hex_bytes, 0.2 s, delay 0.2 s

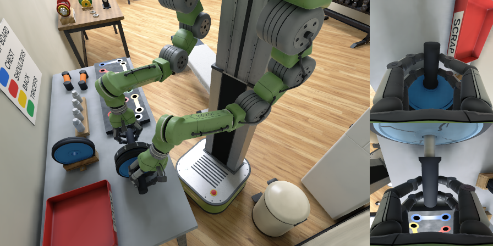R -250 655 497, 2 100 -8, -93 -1 -37, 24, tips 19 -22 145, 18 19 145, -18 18 145, -18 -23 145. L -171 650 306, -48 85 -19, -80 -52 -31, 24, tips 18 20 144, 18 -20 145, -18 -20 145, -18 20 145. Base. Camera 731, -2 75 66, 100 3 0

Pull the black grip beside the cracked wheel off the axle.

800800800800800800EC1800800800800800800800800800800800800800800800800800800EE9800800800800800800800800800800800800800800800
